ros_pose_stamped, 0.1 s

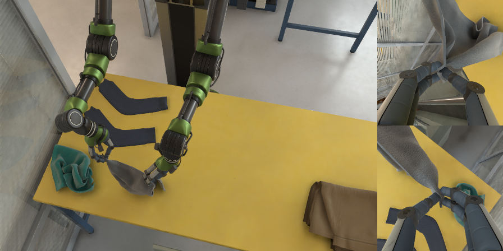R 684 -124 1028, 31 12 -94, 66 -75 12, 0, tips 0 -8 146, 12 9 147, -12 9 147. L 740 86 1047, 50 -54 -68, -47 50 -73, 0, tips 0 9 146, 12 -6 147, -12 -4 147. Base. Camera 1138 381 2328, -45 -15 -88, -25 97 -3
right_pose: {position: {x: 0.6838, y: -0.1240, z: 1.0282}, orientation: {x: -0.919, y: -0.356, z: -0.168, w: 0.000}}
right_gripper: {position: 0.0000}
right_thumb: {thumb_x: 0.0000, thumb_y: -0.0076, thumb_z: 0.1463}
right_index: {index_x: 0.0115, index_y: 0.0086, index_z: 0.1469}
right_middle: {middle_x: -0.0115, middle_y: 0.0086, middle_z: 0.1472}
left_pose: {position: {x: 0.7399, y: 0.0864, z: 1.0471}, orientation: {x: -0.337, y: 0.852, z: -0.372, w: 0.146}}
left_gripper: {position: 0.0000}
left_thumb: {thumb_x: 0.0000, thumb_y: 0.0092, thumb_z: 0.1456}
left_index: {index_x: 0.0115, index_y: -0.0058, index_z: 0.1470}
left_middle: {middle_x: -0.0115, middle_y: -0.0040, middle_z: 0.1468}
base: {forward: 0.0000, left: 0.0000, turn_left: 0.000}

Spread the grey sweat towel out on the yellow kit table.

right_pose: {position: {x: 0.6819, y: -0.1216, z: 1.0408}, orientation: {x: -0.900, y: -0.393, z: -0.176, w: -0.069}}
right_thumb: {thumb_x: 0.0000, thumb_y: 0.0117, thumb_z: 0.1369}
right_index: {index_x: 0.0115, index_y: -0.0052, index_z: 0.1406}
right_middle: {middle_x: -0.0115, middle_y: -0.0060, middle_z: 0.1409}
left_pose: {position: {x: 0.7301, y: 0.0955, z: 1.0664}, orientation: {x: -0.354, y: 0.835, z: -0.388, w: 0.164}}
left_thumb: {thumb_x: 0.0000, thumb_y: -0.0247, thumb_z: 0.1228}
left_index: {index_x: 0.0115, index_y: 0.0212, index_z: 0.1309}
left_middle: {middle_x: -0.0115, middle_y: 0.0236, middle_z: 0.1298}
